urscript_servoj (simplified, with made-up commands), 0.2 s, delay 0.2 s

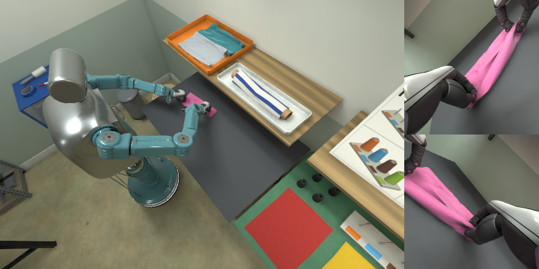R joints 71 31 -89 80 34 -42 54, 606 -124 27, 10 3 -99, 94 31 10, 0, tips 16 43 122, 20 58 125, 4 57 124. L joints 53 22 -70 90 15 -71 66, 545 79 15, 3 -1 -100, -100 1 -3, 0, tips 14 -49 121, 20 -56 125, 4 -54 124. Torso joints 303. Base. Camera 230 -808 1073, 21 47 -86, 79 -60 -13
right: servoj([1.2344, 0.5354, -1.5593, 1.4000, 0.5924, -0.7311, 0.9431])
right: rq_move(255)
right: set_thumb([0.016, 0.043, 0.122])
right: set_index([0.020, 0.058, 0.125])
right: set_middle([0.004, 0.057, 0.124])
left: servoj([0.9256, 0.3864, -1.2250, 1.5756, 0.2572, -1.2465, 1.1568])
left: rq_move(255)
left: set_thumb([0.014, -0.049, 0.121])
left: set_index([0.020, -0.056, 0.125])
left: set_middle([0.004, -0.054, 0.124])
set_torso([0.303])
set_base([0.000, 0.000, 0.0000])

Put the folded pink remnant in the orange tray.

right: servoj([1.2037, 0.5890, -1.5351, 1.5454, 0.4324, -0.8351, 1.1189])
right: set_thumb([0.018, 0.063, 0.113])
right: set_index([0.020, 0.040, 0.118])
right: set_middle([0.004, 0.049, 0.121])
left: servoj([0.9233, 0.3848, -1.2277, 1.5668, 0.2585, -1.2443, 1.1554])
left: set_thumb([0.019, -0.070, 0.110])
left: set_index([0.020, -0.036, 0.116])
left: set_middle([0.005, -0.047, 0.120])
